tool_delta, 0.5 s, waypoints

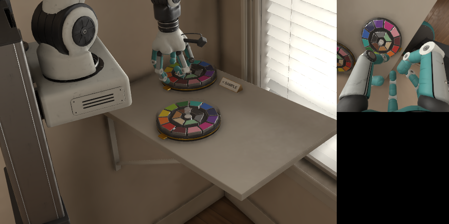R -47 750 1406, 0 100 0, -97 0 -24, 37, tips 0 -27 146, 26 -9 108, 16 21 146, -15 21 147, -25 -9 108. Base. Camera 956, -4 53 85, 100 8 0

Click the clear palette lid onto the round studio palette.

done
